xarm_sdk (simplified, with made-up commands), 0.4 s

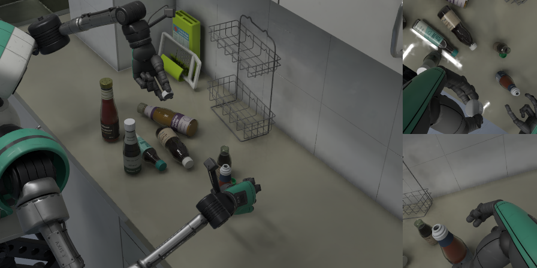R 508 -381 135, 26 77 -58, 95 -32 -1, 72, tips 15 3 125, 24 90 126, 7 90 126, -10 40 66, -21 39 59. L 476 -138 306, -8 -89 -44, -18 -42 89, 22, tips 16 -26 124, 24 -63 126, 7 -64 125, -10 -43 56, -22 -41 51. Camera -303 -1362 1287, 47 64 -61, 81 -58 1
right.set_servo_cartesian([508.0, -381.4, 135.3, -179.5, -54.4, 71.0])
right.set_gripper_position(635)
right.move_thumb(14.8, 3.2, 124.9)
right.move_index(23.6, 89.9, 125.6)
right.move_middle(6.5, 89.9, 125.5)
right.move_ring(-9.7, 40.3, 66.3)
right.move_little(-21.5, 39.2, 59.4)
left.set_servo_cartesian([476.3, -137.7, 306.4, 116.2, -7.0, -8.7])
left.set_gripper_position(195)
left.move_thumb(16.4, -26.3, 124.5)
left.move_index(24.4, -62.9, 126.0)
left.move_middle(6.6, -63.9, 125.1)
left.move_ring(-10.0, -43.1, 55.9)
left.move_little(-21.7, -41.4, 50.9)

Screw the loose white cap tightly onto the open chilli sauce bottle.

right.set_servo_cartesian([521.3, -342.3, 104.2, -180.2, -54.3, 71.2])
right.set_gripper_position(551)
right.move_thumb(14.9, 7.3, 124.8)
right.move_index(23.6, 84.7, 125.6)
right.move_middle(6.5, 85.0, 125.5)
right.move_ring(-9.7, 40.3, 65.9)
right.move_little(-20.9, 39.5, 58.5)
left.set_servo_cartesian([476.1, -137.9, 306.6, 116.1, -7.1, -8.7])
left.set_gripper_position(63)
left.move_thumb(18.1, -39.5, 121.4)
left.move_index(22.9, -55.8, 123.9)
left.move_middle(6.3, -58.3, 123.2)
left.move_ring(-9.9, -42.6, 56.0)
left.move_little(-21.3, -41.2, 51.1)
